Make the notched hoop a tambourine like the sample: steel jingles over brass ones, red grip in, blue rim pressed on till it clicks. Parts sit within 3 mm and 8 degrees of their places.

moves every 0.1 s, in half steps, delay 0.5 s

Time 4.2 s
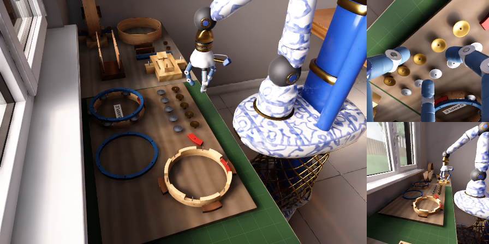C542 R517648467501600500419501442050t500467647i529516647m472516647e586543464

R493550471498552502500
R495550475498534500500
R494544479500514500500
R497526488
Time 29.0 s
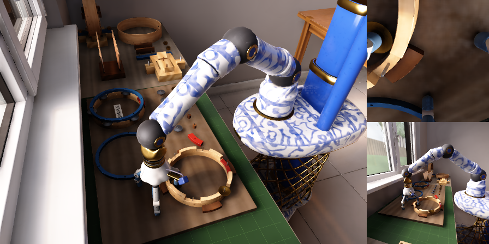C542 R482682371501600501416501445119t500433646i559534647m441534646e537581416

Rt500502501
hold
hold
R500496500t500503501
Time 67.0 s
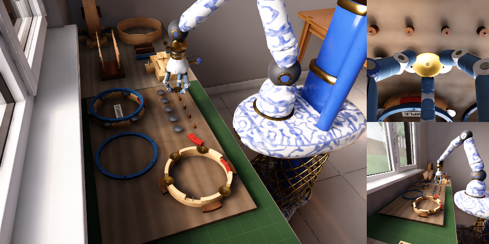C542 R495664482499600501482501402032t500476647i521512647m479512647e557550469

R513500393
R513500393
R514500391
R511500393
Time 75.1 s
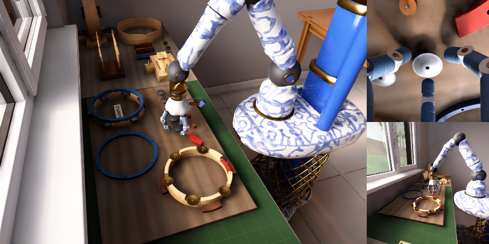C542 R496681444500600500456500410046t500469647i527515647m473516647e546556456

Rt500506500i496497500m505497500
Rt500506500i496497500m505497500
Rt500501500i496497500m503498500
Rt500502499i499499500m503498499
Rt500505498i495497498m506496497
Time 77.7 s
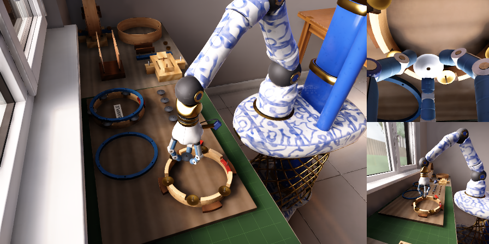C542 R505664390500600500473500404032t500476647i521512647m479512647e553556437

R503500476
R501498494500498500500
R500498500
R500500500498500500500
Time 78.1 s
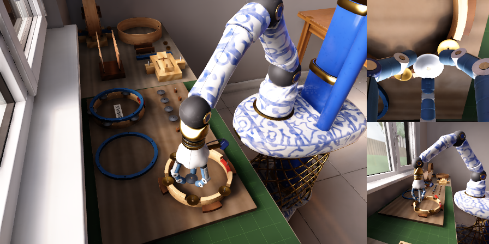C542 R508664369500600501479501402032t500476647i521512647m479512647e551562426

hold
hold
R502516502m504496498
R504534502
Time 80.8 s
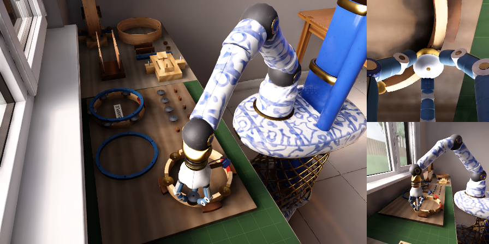C542 R509674363500600500481500402032t500476647i521512647m479512647e548568420

R500514500
hold
Ri495497498m505498499
hold
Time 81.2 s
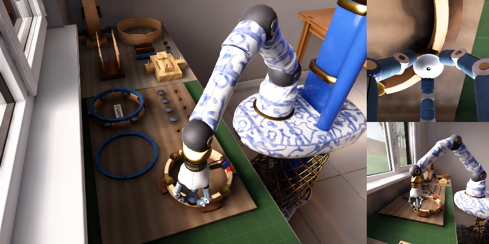C542 R509676363500600500481500402032t500476647i521512647m479512647e547569420

Rt500503499i496498498m504499499
R502500500t500501500i499499500m502499500
R500498500t500499500i501500500m500500499
R500496500t500498500i501500500m499500499
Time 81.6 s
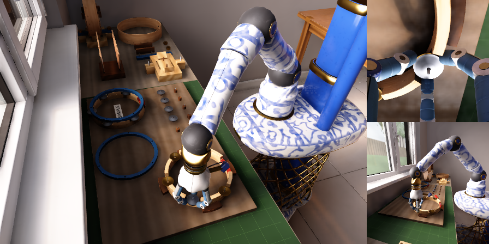C542 R509678363500600500481500402032t500476647i521512647m478511647e546570419

R500492500t500498500i502501500m498501500
R500476502t500498500i502501500m498501500
R499458508t500495500i505503500m495503500
R495452532t500494500
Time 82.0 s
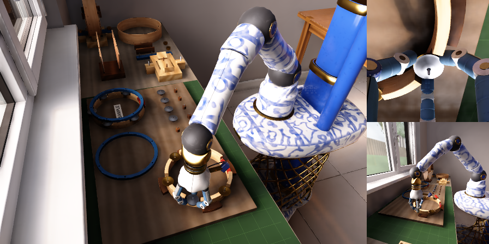C542 R509678363500600500481500402032t500476647i521512647m478512647e547570419

R487456561
R483474587m499501500
R481490601502500500500t500500499
R478498608
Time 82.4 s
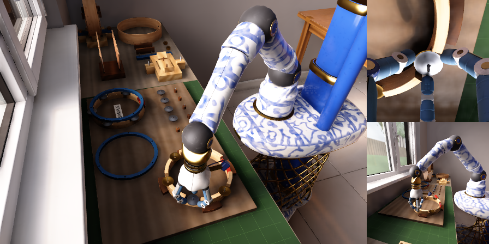C542 R509676363500600500481500402037t500474647i523513647m476513647e547569420

R478500608
R478500608
R478500608
R478500608
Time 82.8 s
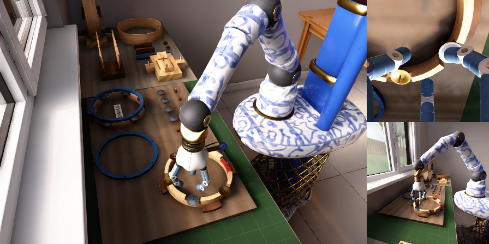C542 R507667375500600499481499402047t500468647i527516647m472515647e550561429

R478500608
R480500609
R478500608
R479498606
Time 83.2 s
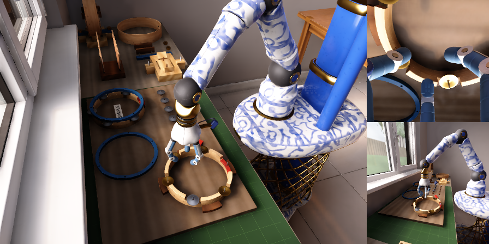C542 R502667398500600500481499402047t500468646i527516647m472515647e552555441

R478500608
R479510606
R481524601
R485542585
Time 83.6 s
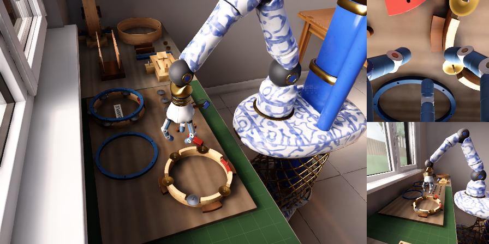C542 R498667422500600500481500402047t500468646i527516647m472515647e554552451

R487554563
R492554535
R497542514
R500522502
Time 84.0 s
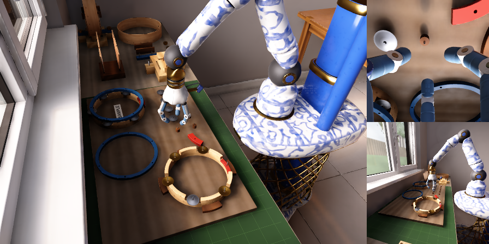C542 R494668445500600499481499402047t500468646i527516647m472515647e553552459

hold
hold
hold
R500500500t500504501i495497500m505498500
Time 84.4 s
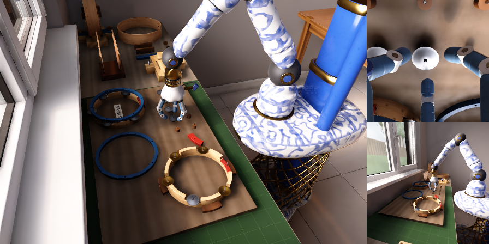C542 R491678459500600500481500402047t500468646i527516647m472515647e546556464

hold
Rt500505500i495497500m505497500
Rt500506500i495497500m505497500
Rt500506500i495497500m505497500
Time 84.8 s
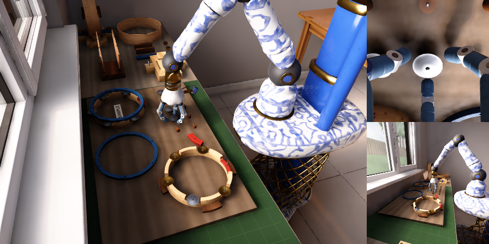C542 R491681459500600500481500402047t500468646i527516647m472515647e544557464

Rt500506500i497499500m501500500
Rt500503498i495497497m505497497
Rt500503498i494496497m506496497
R500490500
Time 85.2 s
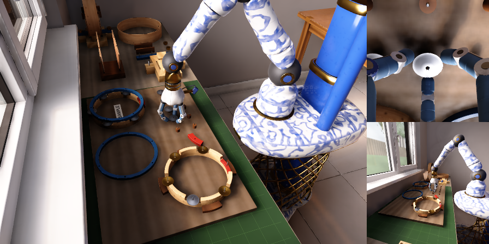C542 R491681459500600500481500402036t500473647i522513647m477513647e544557464

R500474500i495497498m505497498
R501454494
R502434480
R503434454
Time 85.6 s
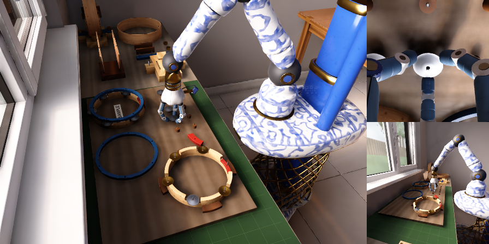C542 R491681459500600500481500402033t500476647i521512647m478513647e544557464

R506450424
R507468400
R508484390
R508494390
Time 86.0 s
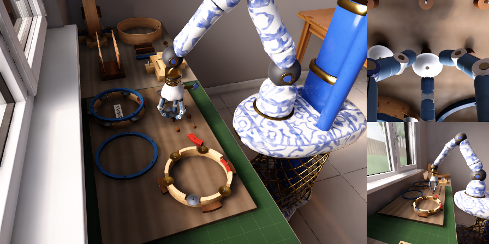C542 R491674458500600500481500402032t500475647i520512647m479512647e547555464

R508498390
R507500394
R507500400
R507500412
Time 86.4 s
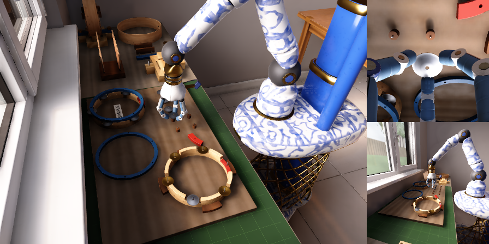C542 R492664441500600500481500402032t500475647i520512647m479512647e554551459

R507500432
R502500458
R500500484
hold
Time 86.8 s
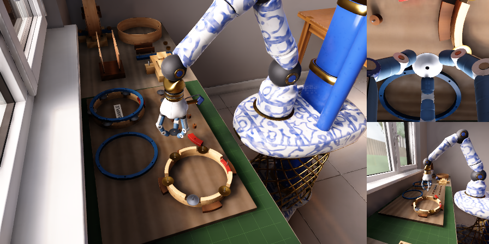C542 R493664417500600501481501402032t500475647i520512647m479512647e552553450

hold
hold
R502516500
R504534502
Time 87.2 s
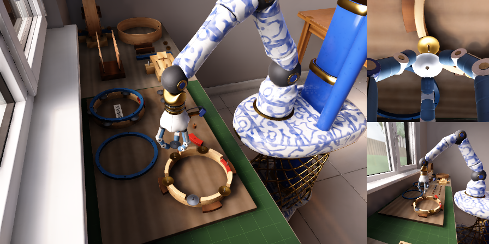C542 R494664405500600501481501402032t500475647i520512647m479512647e549556444

R502536502
R500528500
R500522500
R500514500
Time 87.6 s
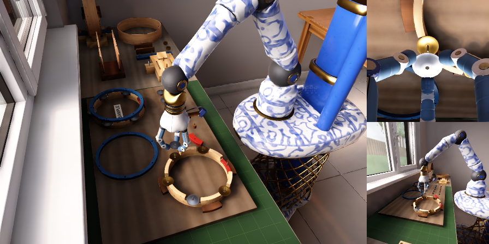C542 R494664405500600500481500402032t500475647i520512647m479512647e549556444

R500506500
R500502500
hold
hold
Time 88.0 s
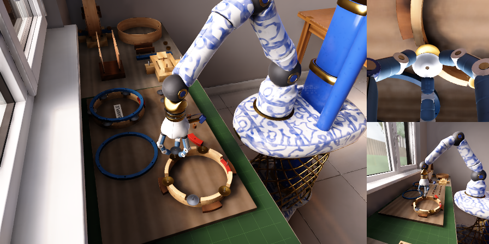C542 R495672405500600500481500402032t500475647i520512647m479512647e547558443

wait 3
Rt500504498i496497498m505498499
hold
hold
R500500500
R500502500
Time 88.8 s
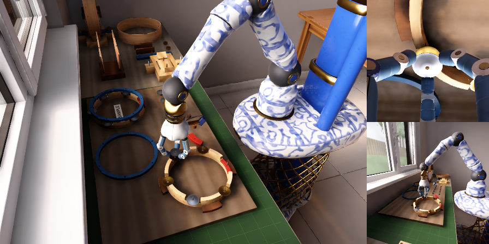C542 R495673405500600500481500402032t500475647i520512647m479512647e546559442

R498504500
R498504500
R498504500
R500504500
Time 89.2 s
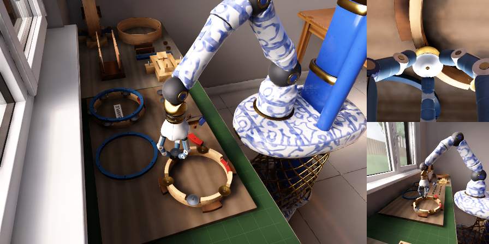C542 R495673405500600500481500402032t500476646i521512647m479513647e546559442

R500506500
R500508500
R500514500
R500518500
